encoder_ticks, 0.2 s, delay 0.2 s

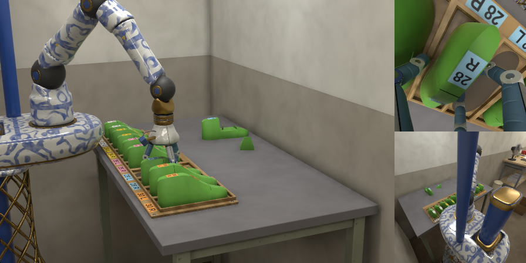R joints 57 41 6 105 -8 35 -138, 342 -364 886, -1 0 -100, -4 100 0, 68, tips 0 -61 146, 27 16 146, -28 16 147. Torso joints 589. Base. Camera -111 -1886 1456, 33 90 -27, 94 -35 -2
2692,2510,2118,3239,1956,2452,483,68,0,-61,146,27,16,146,-28,16,147,589,0,0,2048

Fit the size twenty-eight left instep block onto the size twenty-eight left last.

2673,2425,2154,3214,1955,2564,465,68,0,-62,146,27,17,146,-29,16,147,589,0,0,2048
